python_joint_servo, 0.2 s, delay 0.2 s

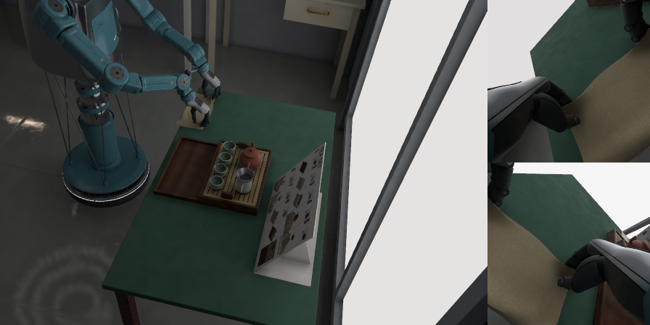R joints 56 16 -76 63 30 -57 58, 561 -104 21, -14 0 -99, 99 -1 -14, 15, tips 15 33 125, 21 63 127, 4 63 126. L joints 41 6 -43 62 10 -63 38, 560 93 20, -14 0 -99, -99 1 14, 14, tips 15 -32 125, 22 -60 126, 4 -62 126. Torso joints 353. Base. Camera 962 -1547 1280, -9 70 -71, 98 20 8
right.servo_j([0.974, 0.276, -1.330, 1.097, 0.519, -0.990, 1.018])
right.gripper.move(0.015)
right.move_thumb(0.015, 0.033, 0.125)
right.move_index(0.021, 0.063, 0.127)
right.move_middle(0.004, 0.063, 0.126)
left.servo_j([0.709, 0.097, -0.745, 1.080, 0.168, -1.099, 0.655])
left.gripper.move(0.014)
left.move_thumb(0.015, -0.032, 0.125)
left.move_index(0.022, -0.060, 0.126)
left.move_middle(0.004, -0.062, 0.126)
torso.move(0.353)
base.move(0.000, 0.000, 0.000)

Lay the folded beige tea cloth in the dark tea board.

right.servo_j([0.983, 0.255, -1.324, 1.048, 0.453, -0.932, 1.039])
right.gripper.move(0.050)
right.move_thumb(0.015, 0.014, 0.124)
right.move_index(0.021, 0.079, 0.125)
right.move_middle(0.004, 0.080, 0.125)
left.servo_j([0.731, 0.085, -0.746, 1.035, 0.120, -1.016, 0.675])
left.gripper.move(0.051)
left.move_thumb(0.015, -0.014, 0.125)
left.move_index(0.021, -0.080, 0.125)
left.move_middle(0.004, -0.079, 0.125)
